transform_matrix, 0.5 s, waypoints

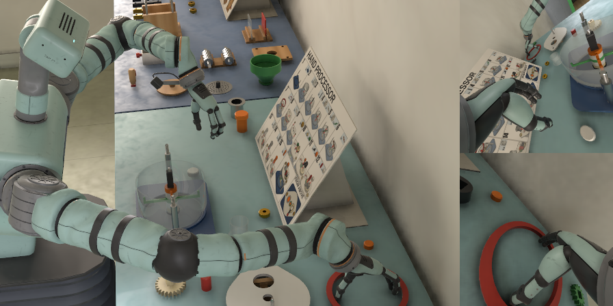R 732 -328 7, 0 0 -100, 100 2 0, 81, tips 13 -17 100, 18 96 100, 3 97 101. L 466 152 142, 0 0 -100, -64 77 0, 40, tips 13 -13 105, 20 -66 106, 5 -65 106. Base. Camera 349 -1395 1082, 9 83 -55, 99 -13 -4
right matrix: -0.020 1.000 0.001 0.732 1.000 0.020 0.001 -0.328 0.001 0.001 -1.000 0.007; gripper: 0.081; thumb: 0.013 -0.017 0.100; index: 0.018 0.096 0.100; middle: 0.003 0.097 0.101
left matrix: -0.766 -0.643 -0.002 0.466 -0.643 0.766 -0.004 0.152 0.004 -0.002 -1.000 0.142; gripper: 0.040; thumb: 0.013 -0.013 0.105; index: 0.020 -0.066 0.106; middle: 0.005 -0.065 0.106
base: 0.000 0.000 0.000

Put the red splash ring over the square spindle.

right matrix: -0.019 1.000 -0.002 0.732 1.000 0.019 0.000 -0.328 0.000 -0.002 -1.000 -0.002; thumb: 0.013 -0.030 0.090; index: 0.018 0.109 0.091; middle: 0.004 0.110 0.091
left matrix: -0.766 -0.643 -0.002 0.466 -0.643 0.766 -0.004 0.152 0.004 -0.001 -1.000 0.142; gripper: 0.041; thumb: 0.013 -0.012 0.105; middle: 0.005 -0.066 0.106
